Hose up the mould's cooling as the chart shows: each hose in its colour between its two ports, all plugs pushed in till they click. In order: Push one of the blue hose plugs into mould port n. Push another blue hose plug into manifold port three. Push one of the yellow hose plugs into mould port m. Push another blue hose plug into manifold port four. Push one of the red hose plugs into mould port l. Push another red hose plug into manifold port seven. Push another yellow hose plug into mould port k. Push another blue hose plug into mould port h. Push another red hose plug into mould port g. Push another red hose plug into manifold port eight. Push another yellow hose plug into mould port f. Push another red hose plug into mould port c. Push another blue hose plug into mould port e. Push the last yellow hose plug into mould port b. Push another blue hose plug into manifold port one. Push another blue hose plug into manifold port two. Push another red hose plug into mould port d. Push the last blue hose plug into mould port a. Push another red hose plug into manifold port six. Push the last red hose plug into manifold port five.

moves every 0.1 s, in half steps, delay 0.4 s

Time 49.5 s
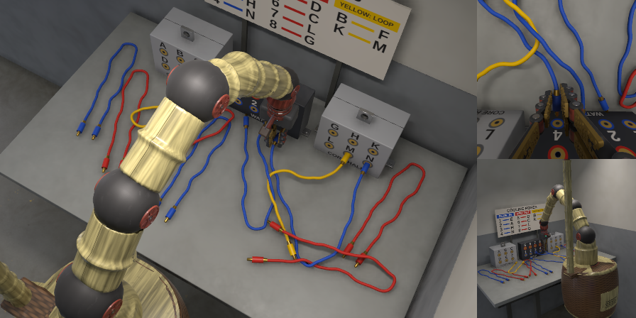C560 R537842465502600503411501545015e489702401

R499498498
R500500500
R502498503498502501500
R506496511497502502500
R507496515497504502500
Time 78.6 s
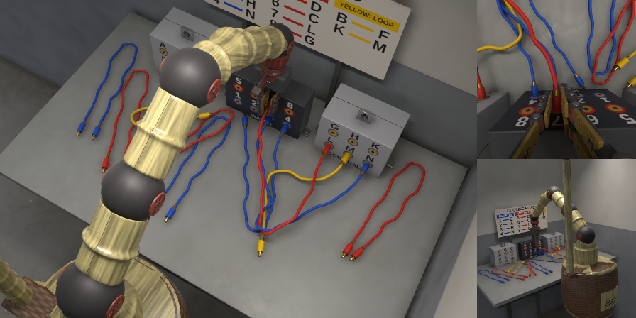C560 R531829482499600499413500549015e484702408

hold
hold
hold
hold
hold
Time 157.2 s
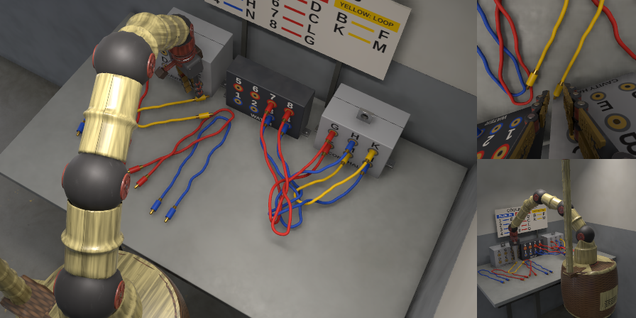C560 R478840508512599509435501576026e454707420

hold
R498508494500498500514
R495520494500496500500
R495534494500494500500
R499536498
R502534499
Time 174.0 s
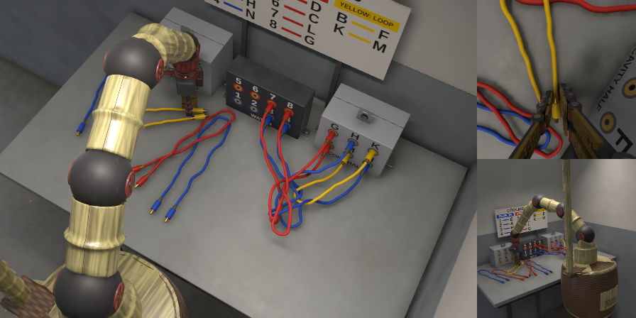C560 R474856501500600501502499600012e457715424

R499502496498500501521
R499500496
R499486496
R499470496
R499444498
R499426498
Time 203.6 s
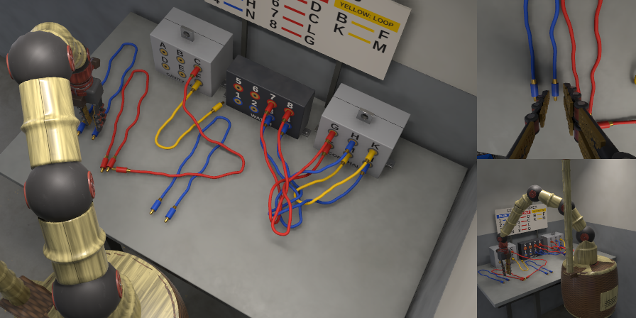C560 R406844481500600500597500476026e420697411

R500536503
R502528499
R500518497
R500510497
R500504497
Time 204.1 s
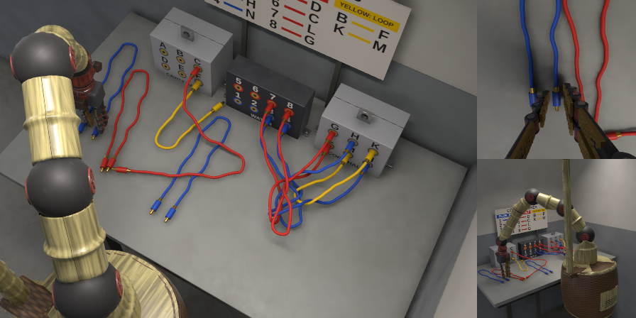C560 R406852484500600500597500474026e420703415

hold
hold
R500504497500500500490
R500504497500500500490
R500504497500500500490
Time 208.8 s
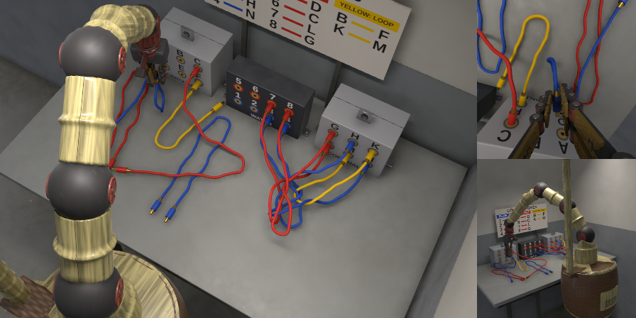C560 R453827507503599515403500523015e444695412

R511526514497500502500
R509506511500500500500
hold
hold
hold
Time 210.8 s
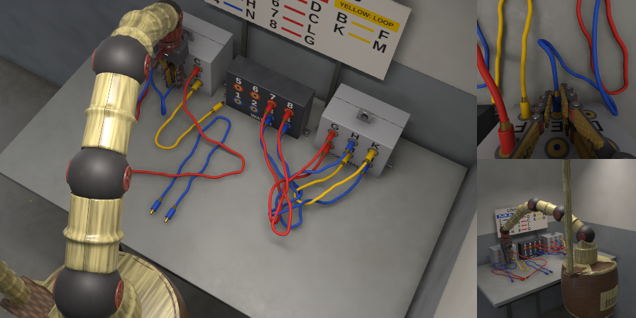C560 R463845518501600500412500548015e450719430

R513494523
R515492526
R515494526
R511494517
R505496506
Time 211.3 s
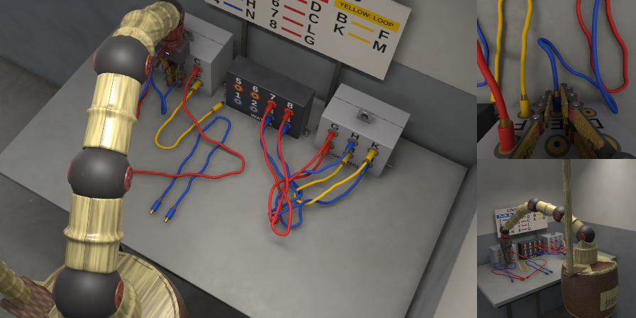C560 R463845519500600500413500548015e451720430

R498498497
R496498495
hold
R499498496
hold
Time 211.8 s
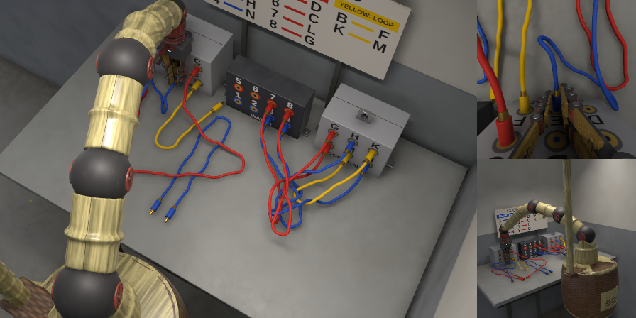C560 R464845521499600499412500548015e451723432

hold
R499498496502500499511
hold
hold
hold
hold
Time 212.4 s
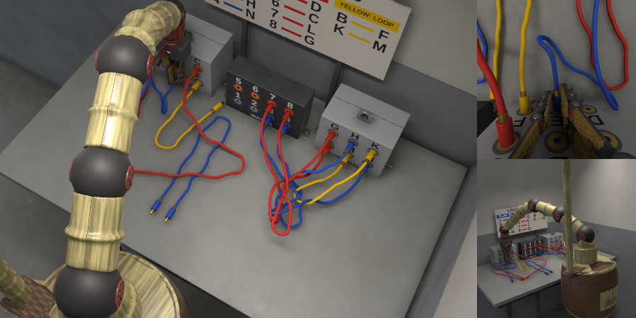C560 R464845521500600501412500548015e451721431

hold
hold
hold
hold
hold
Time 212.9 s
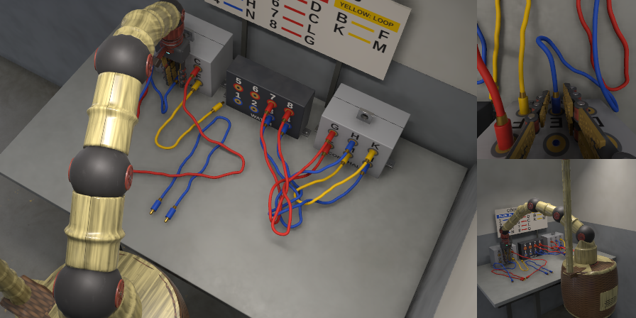C560 R463846521501600501412500548026e451720431

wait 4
R501470494498500501500
R499442493
R496404488
R489388476
R480386458
R468402439
R455434416
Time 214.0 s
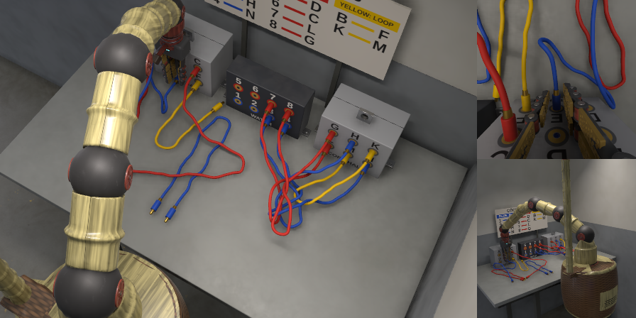C560 R464841520500600500412500548026e451717429

R450462400
R463488384499504498500
R487498383503510498500
R529506391506518495500
R568510409508522494500
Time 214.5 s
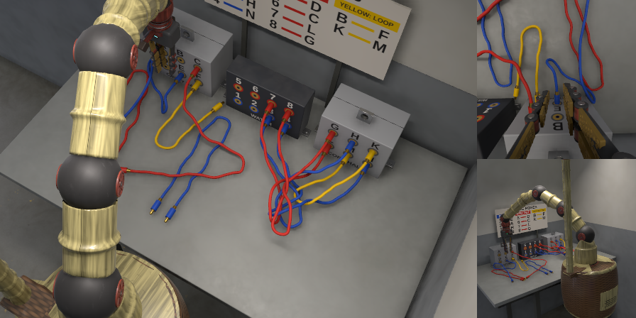C560 R457817509500600502412500548026e446697415

R599514435509526493500
R610514462509526493500
R611510505508520491500
R602508542505514494500
R584510579504508495500
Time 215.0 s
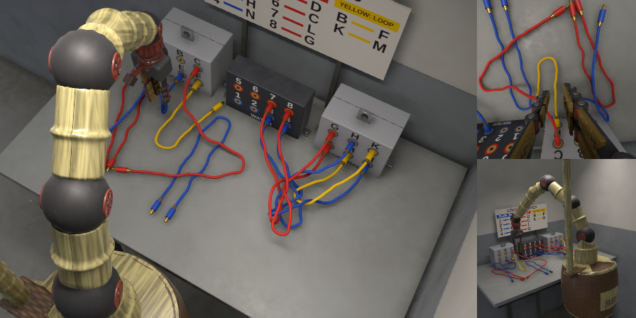C560 R456817484504600505417500556026e445682398

R568518594
R552544589
R540572568
R522584538
R511576517
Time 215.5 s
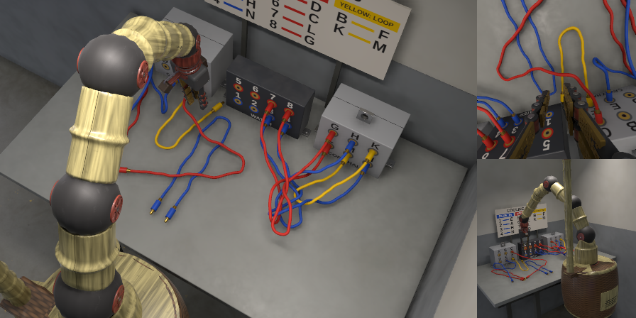C560 R484821486510599511428499570026e456686400

R501558502
R500540497502500499500
R499520498
hold
hold
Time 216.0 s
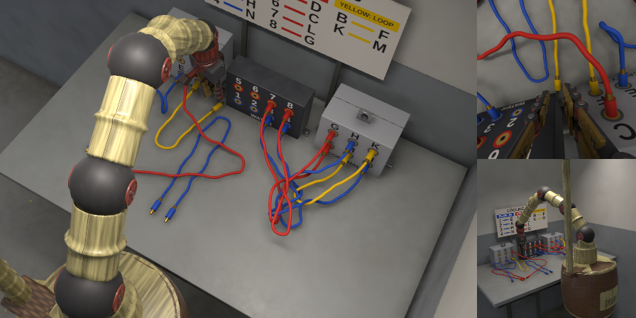C560 R493836501511599510428500570026e462702415

hold
hold
R495508497
R491520495
R491534495501502502500
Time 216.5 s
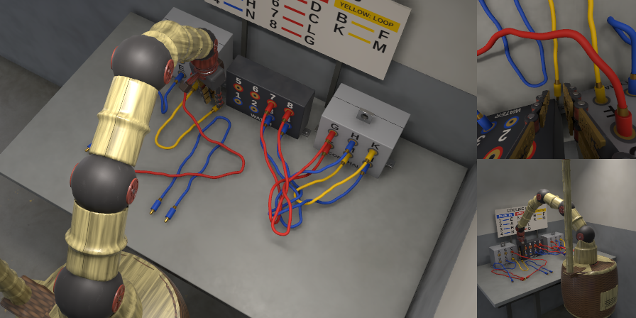C560 R493844501511599511429501570026e462706417

R496536498
R500536500
R503528500
R502516499
R502510496
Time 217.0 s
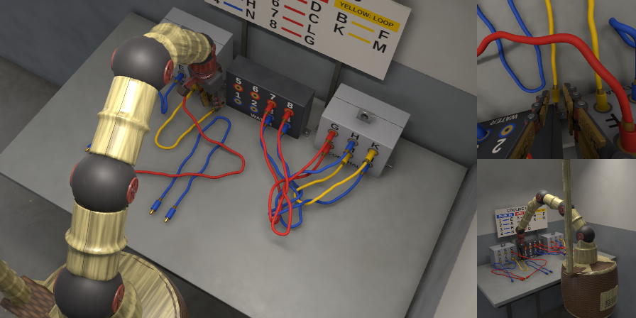C560 R491848501511599511429500570026e462708419

hold
hold
hold
R500502497500500500474
R502502496
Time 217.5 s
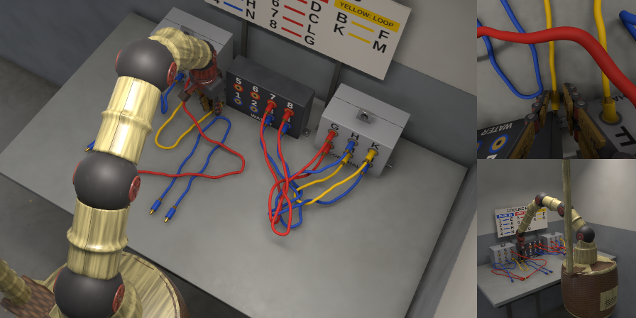C560 R492855502511599511429500571026e463712421

hold
hold
hold
hold
hold
hold
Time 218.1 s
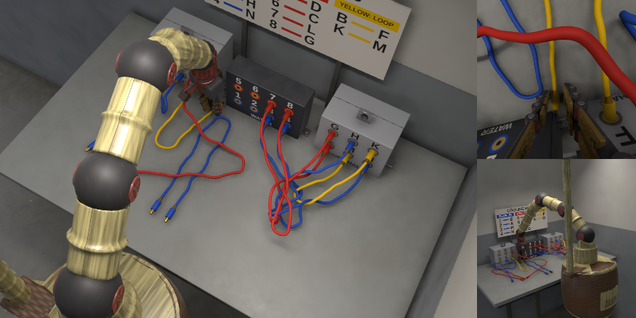C560 R492855502510599512429499570025e463713421

hold
hold
hold
hold
R501478494499500498500
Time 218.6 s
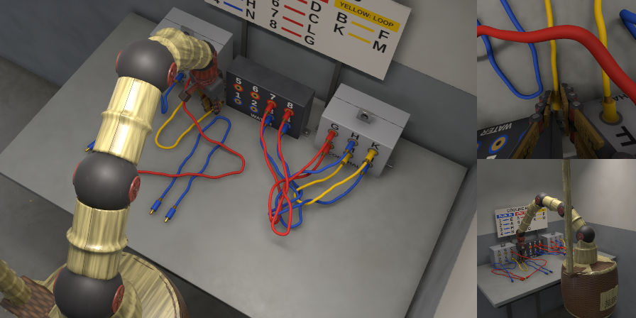C560 R492855502510599512429499571015e463713421

R499450493
R497414490500498497500
R491392479499496498500
R487382470500494497500
R480384465500492500500
R461396467500490500500
R439410471500488500500
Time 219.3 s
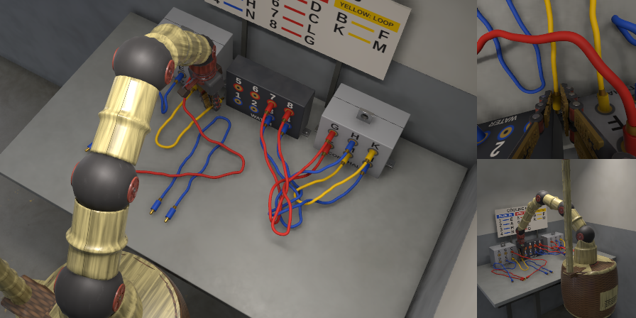C560 R492847501512599511429500570015e462707418

R414436484499488498500
R396460500498486501500
R393484525497484502500
R402498546497484502500
R428514564495482504500
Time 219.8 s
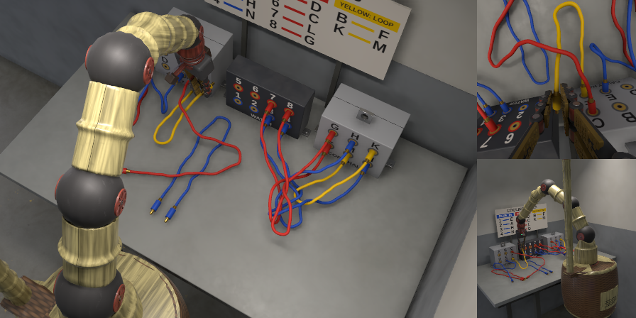C560 R485823494512598514425500566015e455688403

R454528571497480505500
R487546558499486506500
R507556538
R517540525
R516518520503500500500
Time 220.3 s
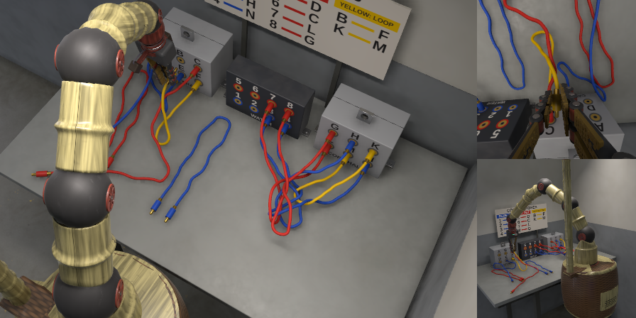C560 R461817500511598514417502555015e444689406

R510502513
hold
hold
hold
R509496508481498512500
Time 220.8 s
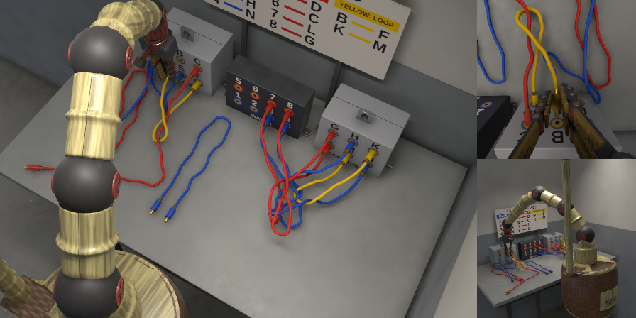C560 R459828513508599513412501548015e445700417

R515496519464498523500
R517498525468498520500
R511500517486500511500
R505494506
R503488500
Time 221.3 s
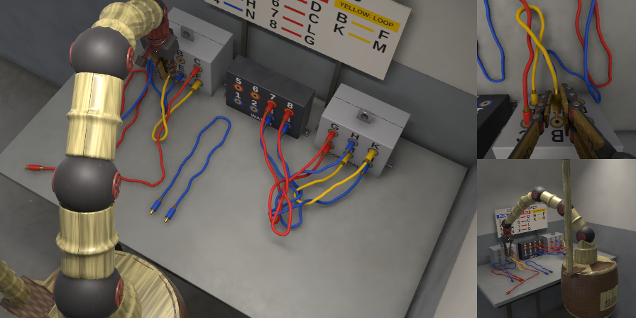C560 R460828514506599509412501548015e446702419

R504490502
R506498505500500500500
hold
hold
hold
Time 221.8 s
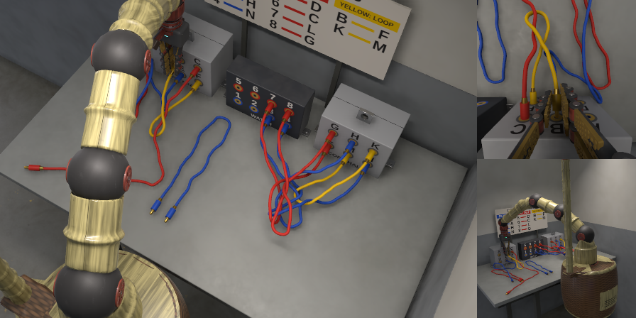C560 R462829518497600495412500547015e451713427

R504492502
R504488505
R504486505
R504484505
R505480506
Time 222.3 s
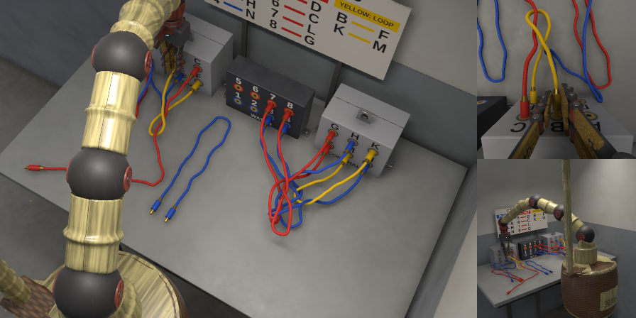C560 R463829519497600494412500547015e451715427

R505478506
hold
hold
hold
hold
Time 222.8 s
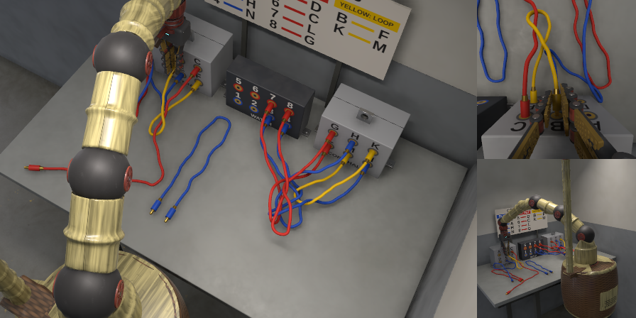C560 R463828519496600493412500547015e451715428

R504480505
R504478505
hold
R506484508503500498510
R506486508503500498506
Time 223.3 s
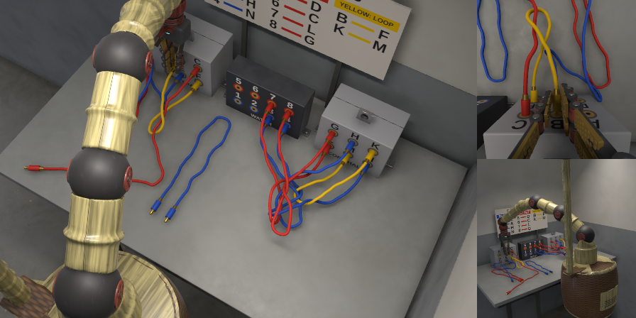C560 R463828519496600493412500547015e451715428

R506488508504500499500
hold
hold
hold
R498498494503500498500
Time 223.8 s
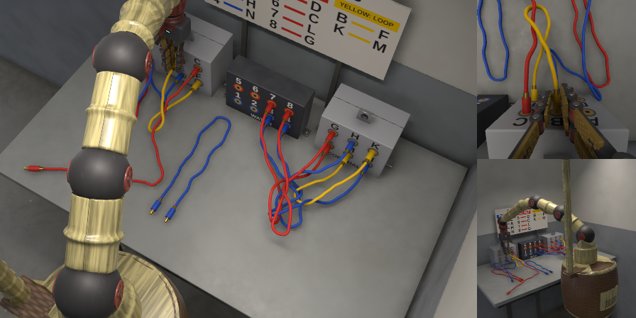C560 R463827519497600493412500547015e451716428

R498510491514502492500
R496520488523504487500
R496516485518504491500
R498504491509502495500
hold
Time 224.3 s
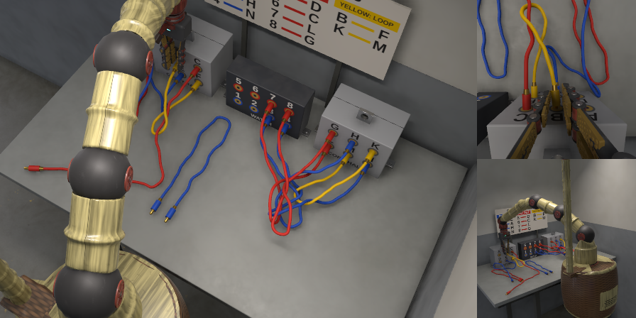C560 R464826520497600495412500547021e451714427

R501498502500500500478
hold
hold
hold
hold
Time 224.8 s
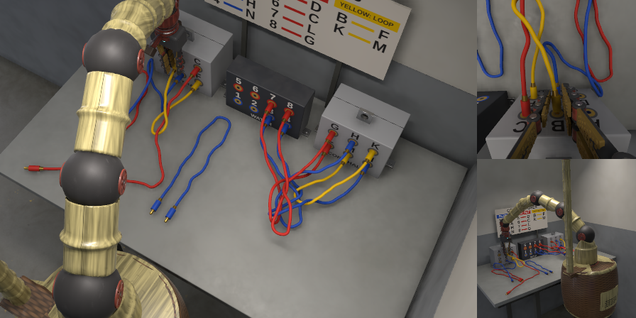C560 R463829519504600506413500549021e449708423

hold
hold
hold
hold
hold
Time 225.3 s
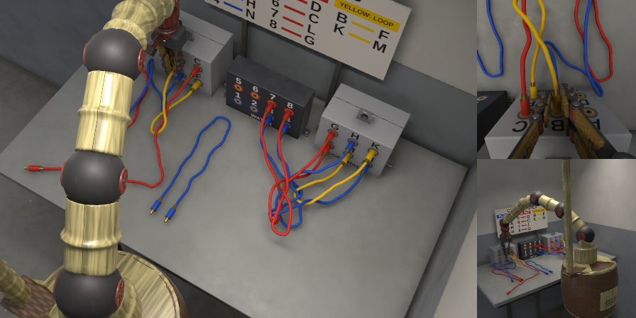C560 R463829519503600506413500549016e449708423

R502492499492500506500
R503490500483500511500
R506490505486500508500
R509492511
R512492519
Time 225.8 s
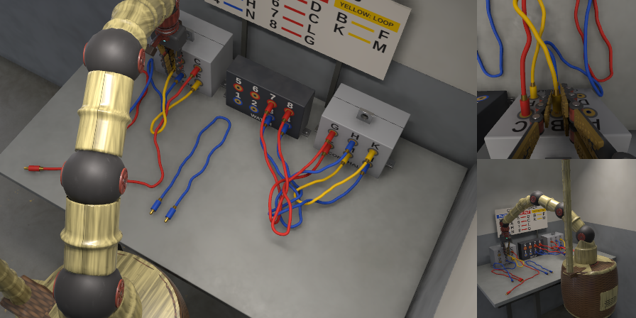C560 R463829519503600506413500549015e449708423

R515490526
R517490525
R512492519
R505492506
R500494497
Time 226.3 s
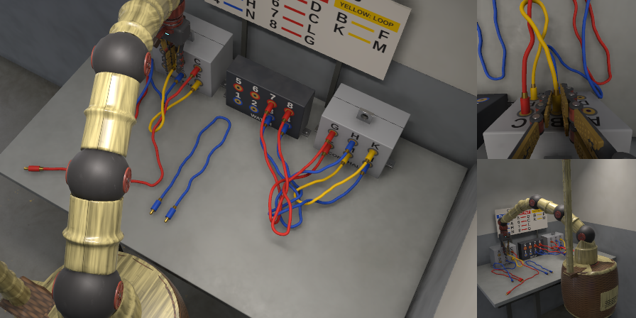C560 R464828520498600496413500549015e451715428

R501496494
R501494494
hold
hold
R502494496500500500511
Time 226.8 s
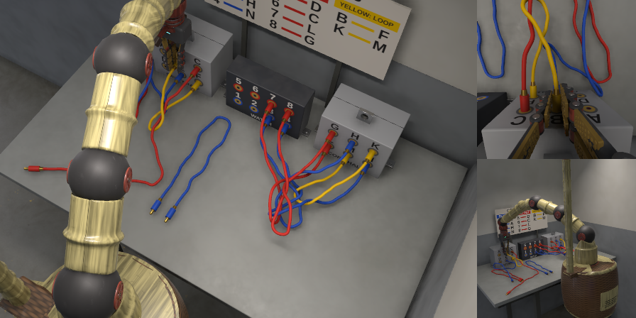C560 R464828521498600497413500548015e451716428

hold
hold
hold
hold
hold
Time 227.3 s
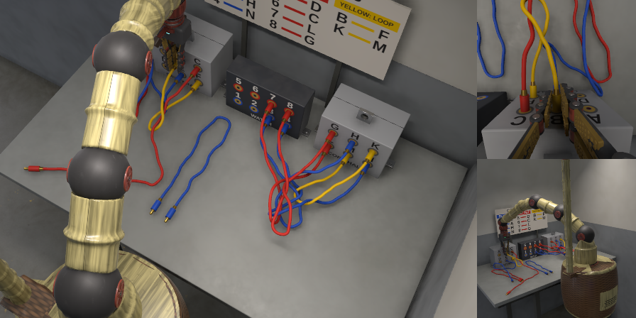C560 R464828521498600497412500548015e451715427

hold
hold
hold
R498474494502500499500
R496450488
R483426468
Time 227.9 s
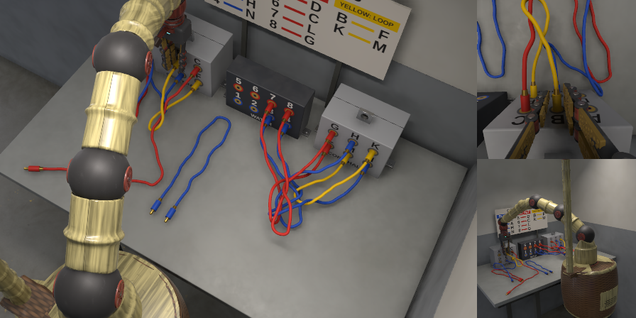C560 R464828521498600497412500548026e451715427

R470424439
R455442416
R447470399498498501500
R438492394497484500500
R435500401497464500500
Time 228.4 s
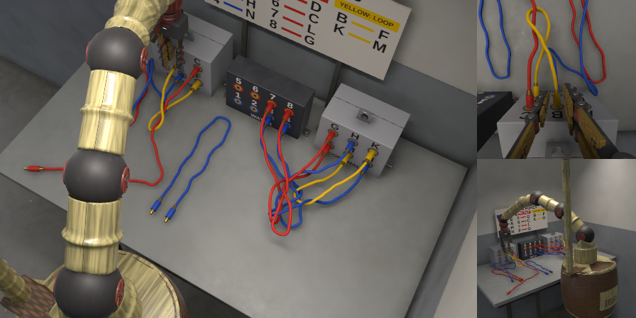C560 R462819517499600498412500548026e450708424

R431504415498436501500
R433506428498416501500
R439506444500406500500
R446508456500404500500
R450508465498402501500
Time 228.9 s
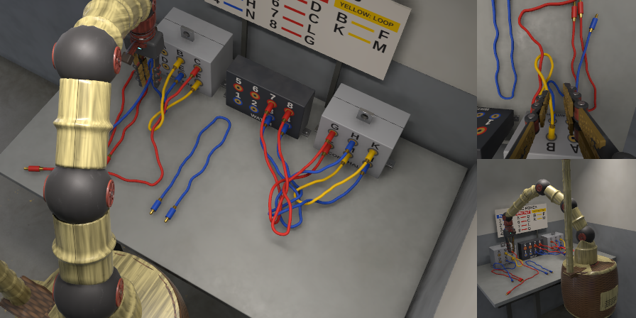C560 R447814494500600498406501533026e442689407

R453506469498402501500
R455506472500402503500
R455506474500404503500
R455508474500404503500
R455510474501402502500
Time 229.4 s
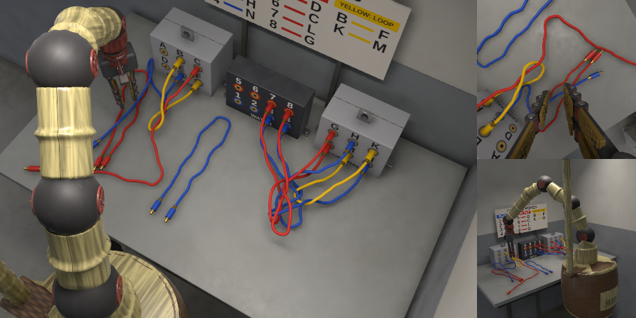C560 R434816483502600499408501461026e435683400

R456510476501402502500
R456514476500404503500
R455520474498404501500
R455532474498404501500
R458548475500404503500
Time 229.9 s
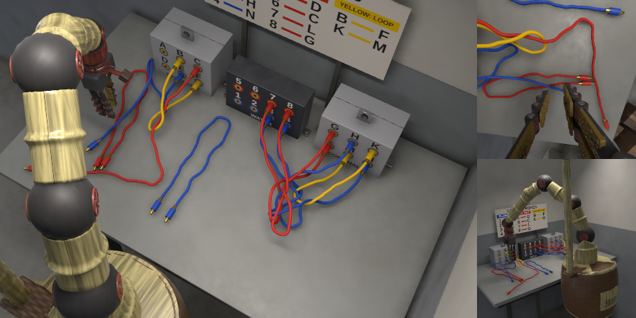C560 R421820476502600500477501403026e430682397

R462566477500410503500
R474574483501436502500
R486572488501468502500
R496556495501490502500
R500540497
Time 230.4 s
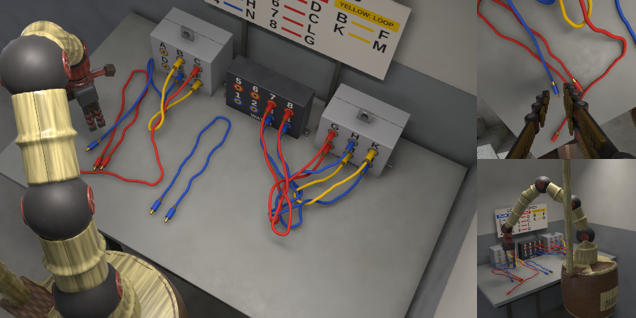C560 R409829471501600500557500418026e424684397

R500518497
hold
R500496497500500500500
hold
hold
